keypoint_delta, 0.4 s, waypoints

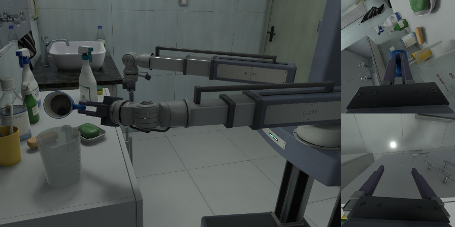R -175 526 1271, 0 100 0, 12 0 -99, 80. L -251 323 764, -84 15 51, -8 91 -40, 13. Camera 1350, 1 40 92, 100 -3 0

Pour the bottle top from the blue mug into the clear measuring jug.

R500500500 L503496487502480510498502495
